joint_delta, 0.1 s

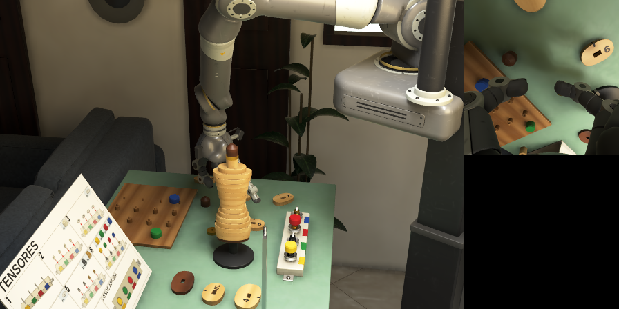R joints -53 73 -37 108 74 41 135, 500 157 82, 0 0 -100, -99 15 0, 36, tips 0 -31 157, 30 125 157, 0 29 160, -30 122 159. Torso joints 970. Base. Camera -520 1336 981, 56 -69 -45, -78 -63 -1

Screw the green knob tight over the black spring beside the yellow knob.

R498532491409433527548500t500500500i500499501m500500500r500503498 B500500500
